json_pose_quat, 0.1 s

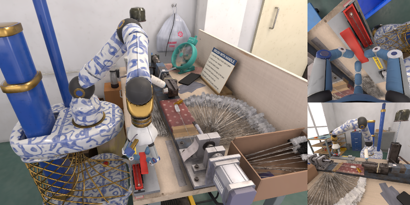R 287 -373 807, 2 -2 -100, -49 87 -2, 26, tips 0 -21 132, 20 12 132, -18 8 131. Camera 239 -818 1294, 15 84 -52, 98 -19 -1
{"arm": {"position": [0.287, -0.373, 0.807], "rotation": [0.008, -0.255, 0.967, -0.010], "gripper": 0.026, "thumb": [0.000, -0.021, 0.132], "index": [0.020, 0.012, 0.132], "middle": [-0.018, 0.008, 0.131]}}

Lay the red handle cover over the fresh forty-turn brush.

{"arm": {"position": [0.284, -0.406, 0.805], "rotation": [0.009, -0.255, 0.967, -0.015], "gripper": 0.012, "thumb": [0.000, -0.018, 0.130], "index": [0.012, 0.007, 0.128], "middle": [-0.012, 0.010, 0.129]}}
